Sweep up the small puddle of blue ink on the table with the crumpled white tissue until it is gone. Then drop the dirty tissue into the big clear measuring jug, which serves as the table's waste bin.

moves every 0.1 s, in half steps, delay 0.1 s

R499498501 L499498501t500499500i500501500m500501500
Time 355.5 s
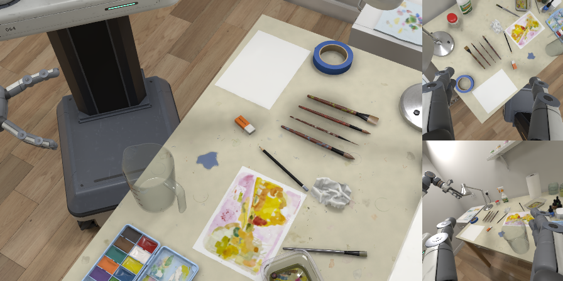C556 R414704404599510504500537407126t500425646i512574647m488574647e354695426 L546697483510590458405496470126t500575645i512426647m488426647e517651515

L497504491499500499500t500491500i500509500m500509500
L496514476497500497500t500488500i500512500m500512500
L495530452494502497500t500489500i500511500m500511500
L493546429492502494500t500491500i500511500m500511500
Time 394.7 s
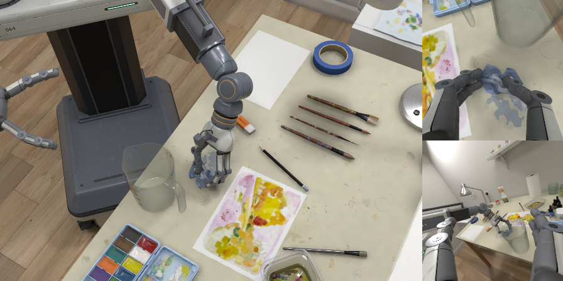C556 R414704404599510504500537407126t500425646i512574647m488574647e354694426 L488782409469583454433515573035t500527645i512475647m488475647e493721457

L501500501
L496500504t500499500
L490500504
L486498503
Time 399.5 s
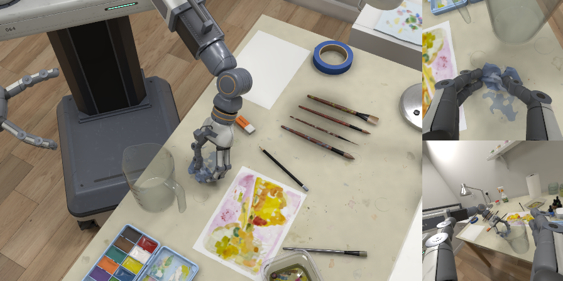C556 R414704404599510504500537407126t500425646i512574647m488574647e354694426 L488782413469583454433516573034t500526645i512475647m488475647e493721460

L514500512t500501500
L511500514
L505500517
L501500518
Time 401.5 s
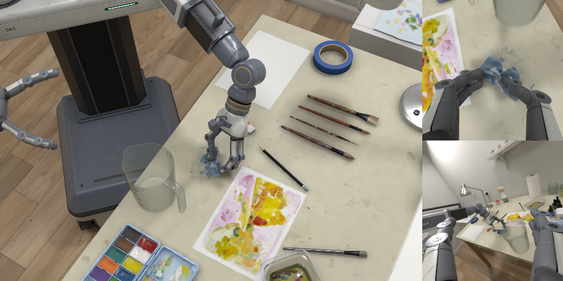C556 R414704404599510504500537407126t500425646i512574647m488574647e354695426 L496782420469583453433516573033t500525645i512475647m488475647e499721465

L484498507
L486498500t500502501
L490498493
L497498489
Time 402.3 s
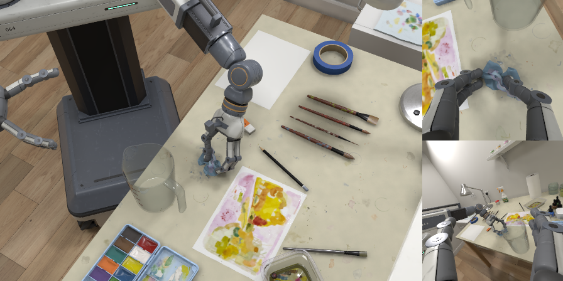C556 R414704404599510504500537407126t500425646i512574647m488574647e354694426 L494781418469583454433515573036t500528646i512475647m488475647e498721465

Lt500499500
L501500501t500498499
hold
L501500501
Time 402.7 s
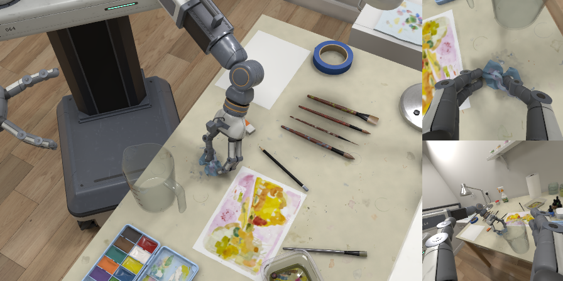C556 R414704404599510504500537407126t500425646i512574647m488574647e354695426 L495781418469583454433516573035t500527646i512475647m488475647e498721464

L504500504
L508498509
L510498513
L505498514
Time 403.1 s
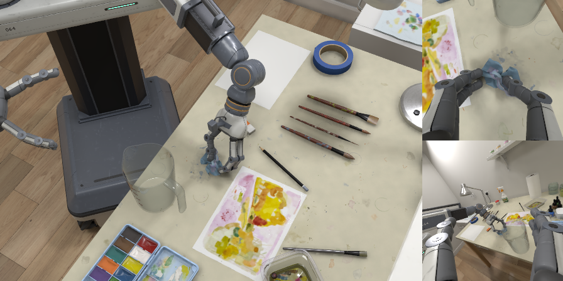C556 R414704404599510504500537407126t500425646i512574647m488574647e354695426 L496782419469583453433516573034t500526645i512475647m488475647e500721465

L503498514
L501498516t500500501
L498498513
L496498510t500501501
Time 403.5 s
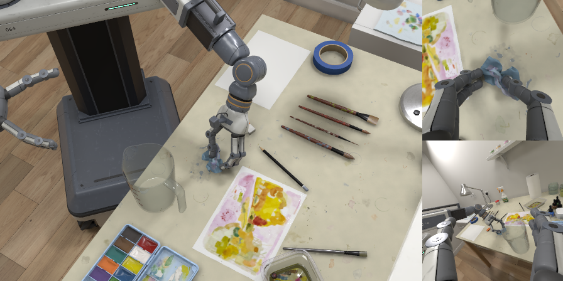C556 R414704404599510504500537407126t500425646i512574647m488574647e354694426 L497782422469583453433516572033t500525645i512475647m488475647e500721467

L500498506
L508498503
L510498504
L507500510t500502500
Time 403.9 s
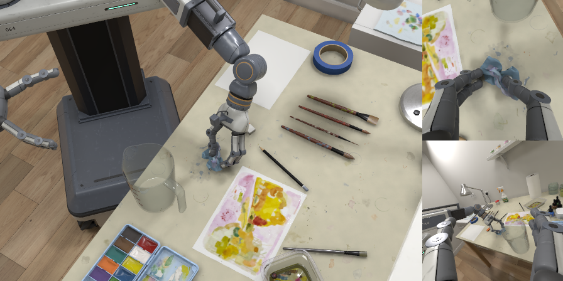C556 R414704404599510504500537407126t500425646i512574647m488574647e354694426 L497781423469583454433516573034t500526646i512475647m488475647e500721468

L503500514
L501500516
L498498516
L495498515
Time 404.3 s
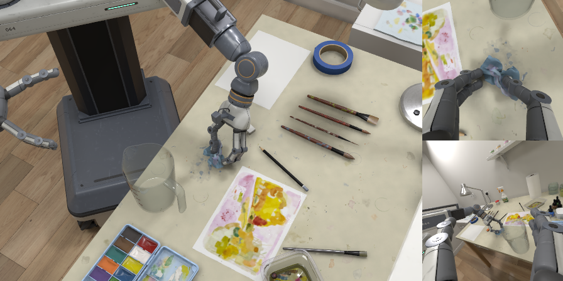C556 R414704404599510504500537407126t500425646i512574647m488574647e354695426 L498782425469583453433516573034t500525645i512475647m488475647e500721470

L493498515
L490498513
L490498510
L489498508
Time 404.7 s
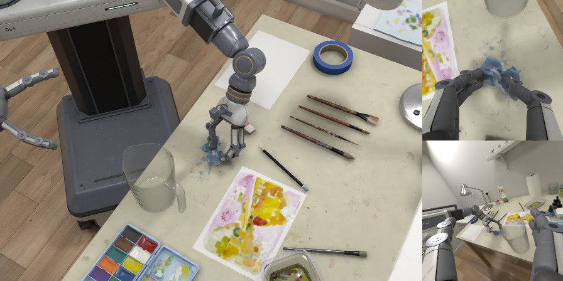C556 R414704404599510504500537407126t500425646i512574647m488574647e354695426 L496782428469583453433516573034t500526645i512475647m488475647e499721473

L487500507
L486500505
L483498502t500502501
L483498500
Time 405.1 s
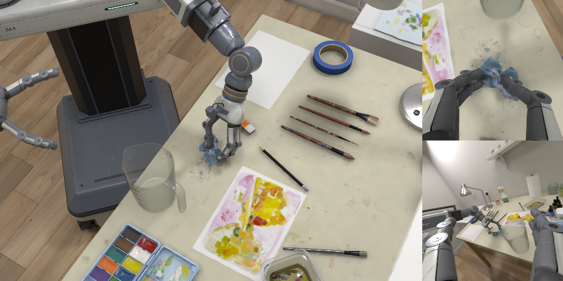C556 R414704404599510504500537407126t500425646i512574647m488574647e354694426 L494782429469583453433516573034t500526645i512475647m488475647e497720474

L487500496
L493500493
L499500490
L504500487
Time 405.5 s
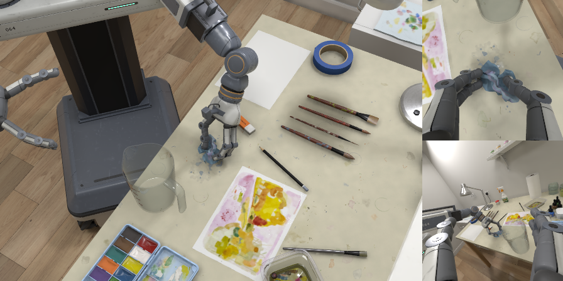C556 R414704404599510504500537407126t500425646i512574647m488574647e354695426 L492781428469583454433516573035t500527646i512475647m488475647e495720473

L506500492
L506500497
L499500501t500499500
L491500503t500498499
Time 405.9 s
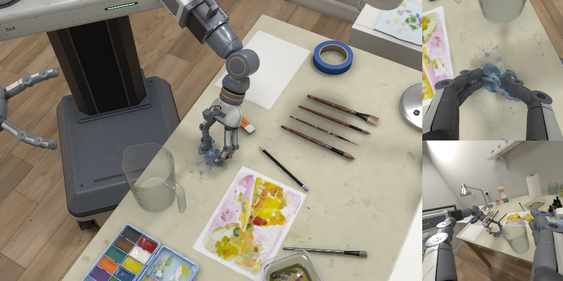C556 R413704404599510504500537407126t500425646i512574647m488574647e354695426 L493781427469583454433515573037t500528646i512475647m488475647e496720472

L487500501
L486500497
L486498494
L487498493
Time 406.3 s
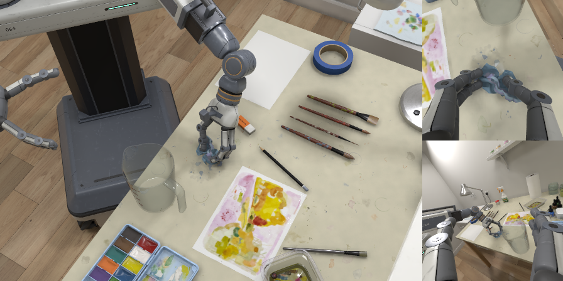C556 R414704404599510504500537407126t500425646i512574647m488574647e354695426 L490782427469583454433516573034t500526645i512475647m488475647e494720472

L489498491
L490498490
L493498487
L496498487
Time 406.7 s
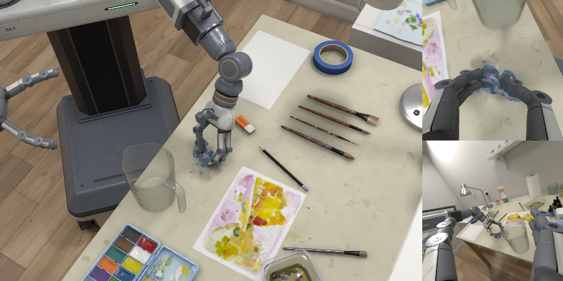C556 R414704404599510504500537407126t500425646i512574647m488574647e354694426 L488782425469583454433516573034t500526645i512475647m488475647e492720471

L499498487t500500501
L499498487
L502498487
L504500487
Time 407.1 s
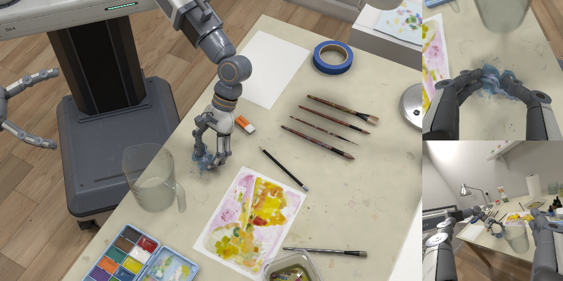C556 R414704404599510504500537407126t500425646i512574647m488574647e354694426 L488781422469583454433516573034t500526646i512475647m488475647e492720469

L509500489
L510500493
L504500499
L497500503
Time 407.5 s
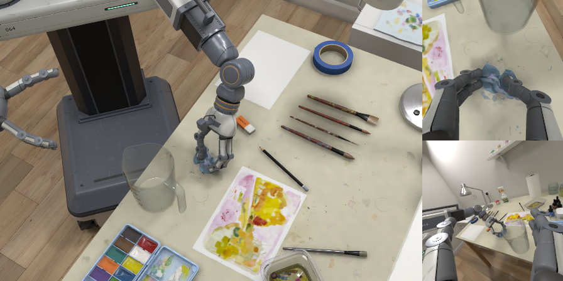C556 R414704404599510504500537407126t500425646i512574647m488574647e354695426 L489781420469583454433515573035t500526646i512475647m488475647e494721466

L490500504
L486500500t500501500
L485500495
L487498493t500502500
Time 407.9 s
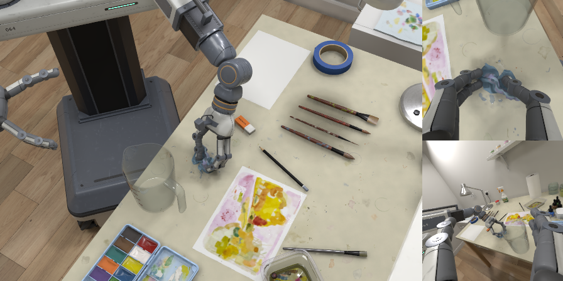C556 R414704404599510504500537407126t500425646i512574647m488574647e354695426 L487782420469583454433516573033t500525646i512475647m488475647e492721467

L489498491
L490498490t500502500
L492498489t500502500
L496500487
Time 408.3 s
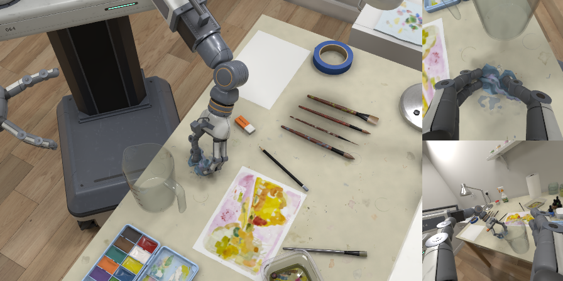C556 R414704404599510504500537407126t500425646i512574647m488574647e354695426 L485782418469583454433516573034t500526645i512475647m488475647e491721465

L497500486
L499500487
L500500486
L503498486
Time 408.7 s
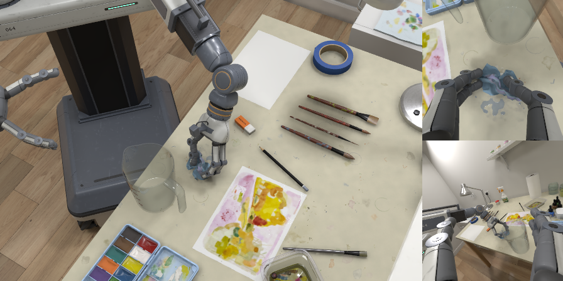C556 R414704404599510504500537407126t500425646i512574647m488574647e354694426 L485782415469583454433515573036t500527645i512475647m488475647e490721463

L507500487
L509500492t500499500
L510500499
L507500504
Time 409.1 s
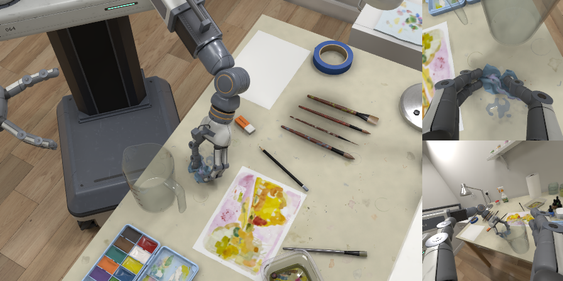C556 R414704404599510504500537407126t500425646i512574647m488574647e354695426 L486782413469583454433515573036t500528645i512475647m488475647e491721460

L504500510t500498501
L498498513
L493498513
L489500508t500501500
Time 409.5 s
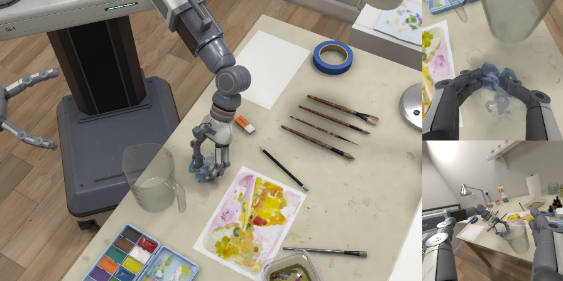C556 R414704404599510504500537407126t500425646i512574647m488574647e354695426 L487781415469583453433516573033t500525646i512475647m488475647e492721462

L486500503
L487498496t500503500
L490498490
L495498489t500503501
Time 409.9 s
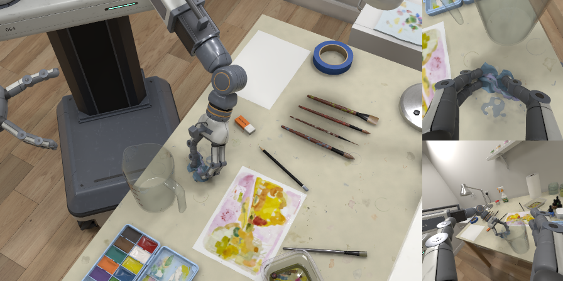C556 R414704404599510504500537407126t500425646i512574647m488574647e354694426 L484782415469583454433516573033t500525645i512475647m488475647e490721462

L497498491
Lt500502500
hold
hold
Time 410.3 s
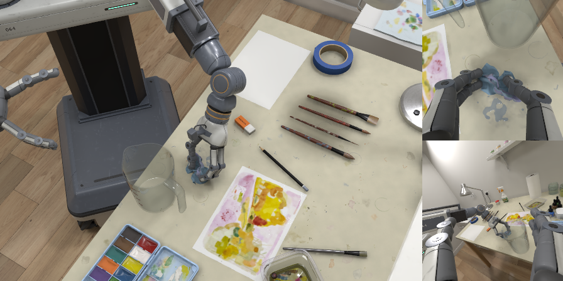C556 R414704404599510504500537407126t500425646i512574647m488574647e354694426 L484781413469583454433516573035t500527646i512475647m488475647e490721461

L506500506
L513500510
L517498512
L517498512t500500501
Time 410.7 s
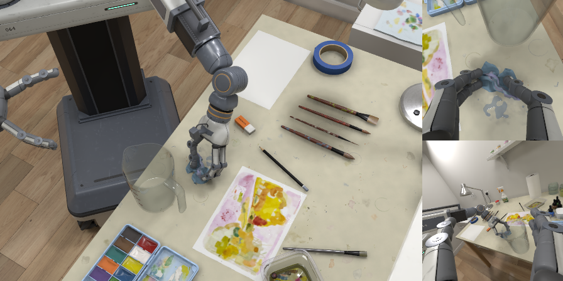C556 R414704404599510504500537407126t500425646i512574647m488574647e354694426 L486782414469583453433516572035t500527645i512475647m488475647e491721462

L515498510
L517498512
L518500510
L515500510
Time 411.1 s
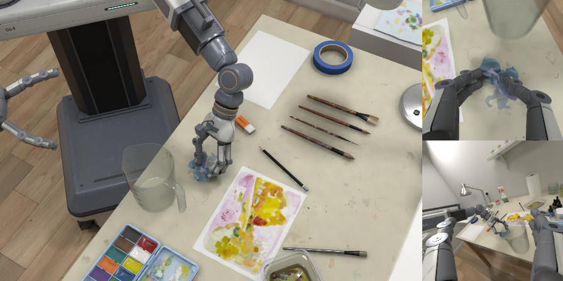C556 R414704404599510504500537407126t500425646i512574647m488574647e354695426 L489781416469583453433516572035t500526646i512475647m488475647e494721463

L515500510
L517500512
L517500512
L515500510t500500499
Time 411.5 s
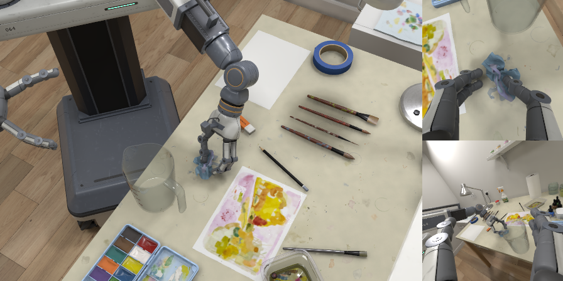C556 R414704404599510504500537407126t500425646i512574647m488574647e354695426 L492781418469583453433516572034t500526646i512475647m488475647e496721464

L517500512
L517498512
L512498513
L508498514
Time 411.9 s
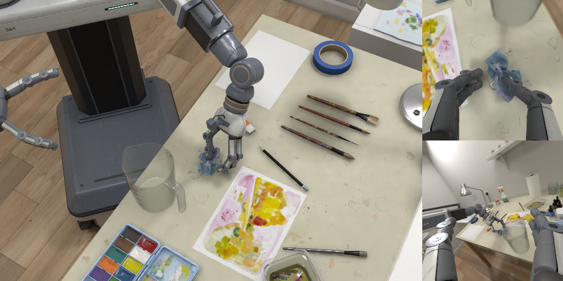C556 R414704404599510504500537407126t500425646i512574647m488574647e354695426 L495782420469583453433516573034t500526645i512475647m488475647e498721466

L504498518
L498498518t500500501
L491498517
L486498514
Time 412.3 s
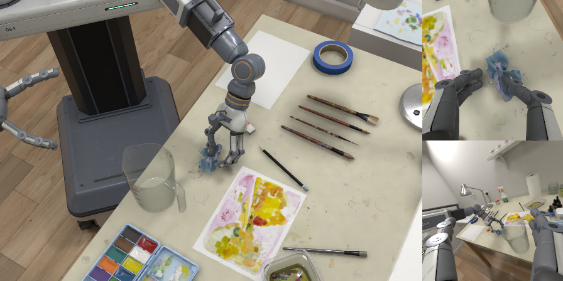C556 R414704404599510504500537407126t500425646i512574647m488574647e354694426 L496782423469583453433516572034t500525645i512475647m488475647e499721469

L483498508
L482498501t500502500
L483498494
L485498490
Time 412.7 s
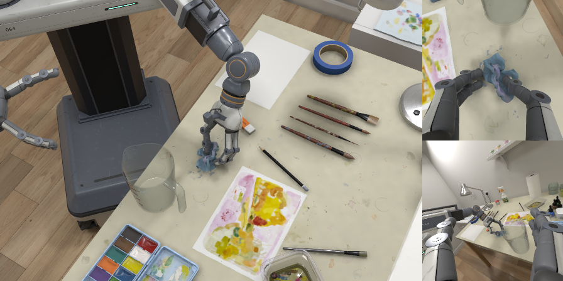C556 R414704404599510504500537407126t500425646i512574647m488574647e354694426 L492782425469583454433516573034t500525646i512475647m488475647e496721470

L490498487
L495498483
L503498483
L507498485
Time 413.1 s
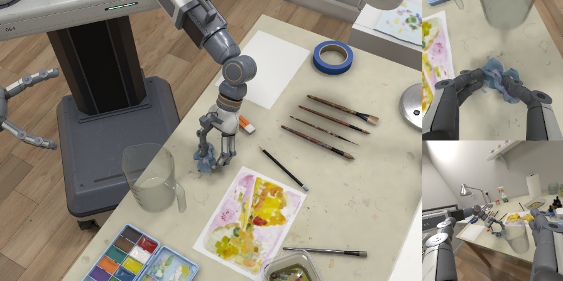C556 R414704404599510504500537407126t500425646i512574647m488574647e354694426 L491781421469583454433516573035t500527645i512475647m488475647e495721468

L513498490
L516498493
L517498500
L517498506
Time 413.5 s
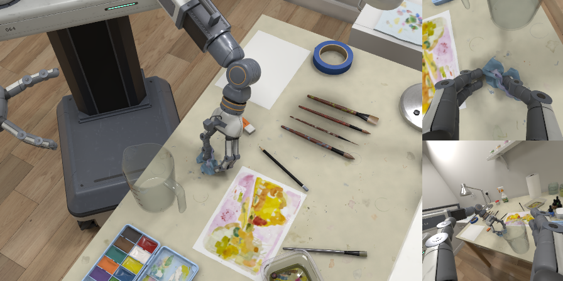C556 R414704404599510504500537407126t500425646i512574647m488574647e354695426 L493781419469583454433516573035t500527645i512475647m488475647e497721466

L514498512
L510498516
L504498518
L497498520t500499500
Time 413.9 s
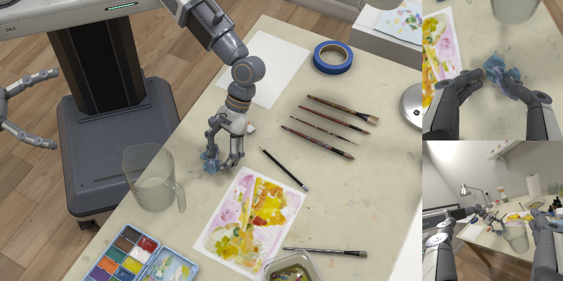C556 R414704404599510504500537407126t500425646i512574647m488574647e354695426 L496781422469583453433516573035t500527645i512475647m488475647e499721467

L491498517
L486498514
L483498508
L482498501
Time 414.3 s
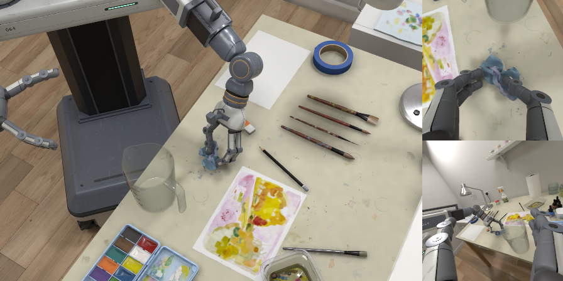C556 R414704404599510504500537407126t500425646i512574647m488574647e354695426 L494782425469583453433516573034t500526645i512475647m488475647e498721470

L483498494
L486498491
L490498487t500501500
L495498483
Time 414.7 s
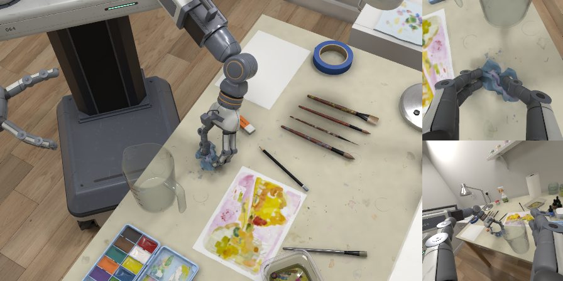C556 R414704404599510504500537407126t500425646i512574647m488574647e354694426 L491782423469583454433516573034t500526645i512475647m488475647e495721470

L500498483
L507498485
L513498490
L516498493
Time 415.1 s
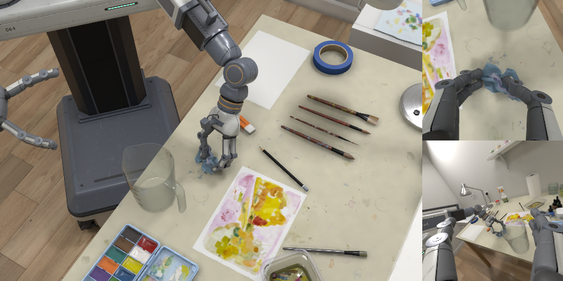C556 R414704404599510504500537407126t500425646i512574647m488574647e354695426 L492781420469583454433516573035t500527645i512475647m488475647e495721467

L517498500
L518498505
L514498512
L510498516t500499501
